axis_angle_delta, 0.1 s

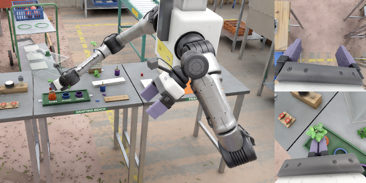R 601 -426 100, 61 -55 -57, -67 -74 0, 2. L 301 482 528, 70 -1 -71, -9 -99 -7, 94. Camera 547 1211 1020, -23 -83 -51, -97 24 5

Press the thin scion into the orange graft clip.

right position: 0.0 0.0 -0.3; rotation: 0.59 0.56 -0.58 0.1; gripper: 0.3
left rotation: -0.02 0.01 -1.00 0.1
